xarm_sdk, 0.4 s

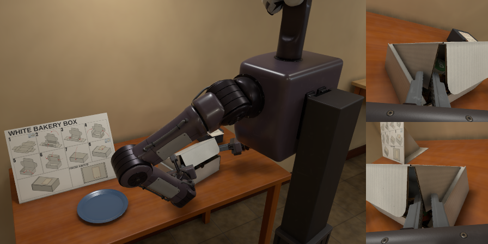R 430 -125 109, 66 68 -31, 63 -73 -27, 13. L 409 104 109, 77 -56 -32, -49 -83 27, 12. Base. Camera -447 799 876, 69 -57 -44, -63 -78 2
right.set_servo_cartesian([429.6, -125.2, 109.1, -139.7, -65.6, 2.8])
right.set_gripper_position(99)
left.set_servo_cartesian([408.9, 103.6, 108.9, 139.7, -65.2, 6.9])
left.set_gripper_position(94)
base.move(0.0, 0.0, 0.0)

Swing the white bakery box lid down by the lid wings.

right.set_servo_cartesian([428.6, -124.6, 108.5, -139.8, -65.0, 2.9])
right.set_gripper_position(77)
left.set_servo_cartesian([403.7, 106.6, 111.3, 138.7, -65.1, 7.8])
left.set_gripper_position(212)
